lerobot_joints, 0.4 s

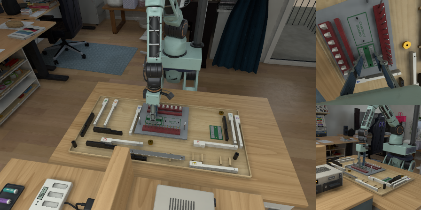R joints 20 35 14 118 -19 28 -81, 448 -61 46, 0 -1 -100, 100 -1 0, 43. Torso joints 320. Base. Camera 1150 57 779, -73 -10 -68, -14 99 0
{"j1.pos": 20.1, "j2.pos": 35.4, "j3.pos": 14.3, "j4.pos": 118.3, "j5.pos": -18.5, "j6.pos": 28.3, "j7.pos": -81.4, "grip.pos": 31, "t1.pos": 319.8, "forward.pos": 0.0, "left.pos": 0.0, "turn_left.pos": 0.0}

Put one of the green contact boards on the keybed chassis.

{"j1.pos": 20.0, "j2.pos": 35.5, "j3.pos": 14.3, "j4.pos": 118.2, "j5.pos": -18.5, "j6.pos": 28.4, "j7.pos": -81.4, "grip.pos": 38, "t1.pos": 319.8, "forward.pos": 0.0, "left.pos": 0.0, "turn_left.pos": 0.0}
